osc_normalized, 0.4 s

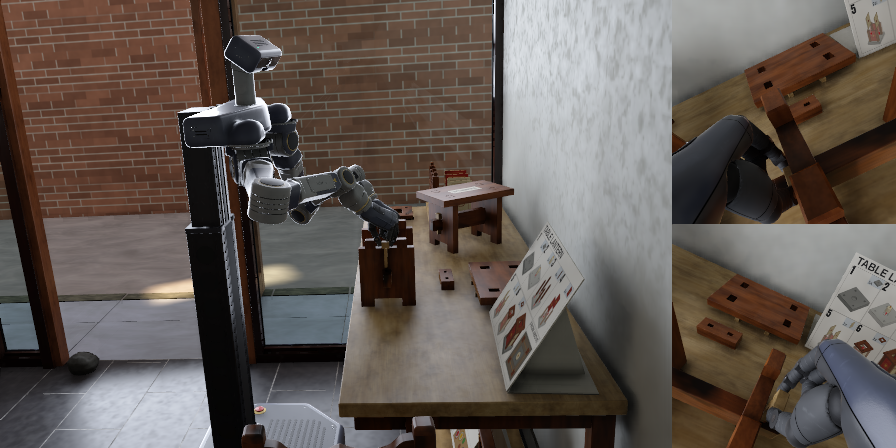R 431 -148 1001, -1 29 -96, 100 0 -1, 7, tips 16 32 124, 15 63 125, 6 45 63, -10 43 56, -22 42 51. L 429 89 931, -1 -30 -95, -100 -1 2, 7, tips 16 -31 124, 15 -61 126, 7 -45 63, -10 -43 56, -22 -42 51. Base. Camera 506 -1901 1565, -12 95 -28, 99 10 -6

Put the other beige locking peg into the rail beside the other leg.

[0.003, 0.012, -0.042, 0.013, -0.004, 0.000, 1.00, 0.000, 0.000, 0.000, 0.000, 0.000, 0.000, 0.000, 0.000, 0.000, 0.000, 0.000, 0.000, 0.000, 0.000, 0.000, 0.000, 0.000, 0.000, 0.000, 0.000, 0.000, 1.00, 0.000, 0.000, 0.000, 0.000, 0.000, 0.000, 0.000, 0.000, 0.000, 0.000, 0.000, 0.000, 0.000, 0.000, 0.000, 0.000, 0.000, 0.000]
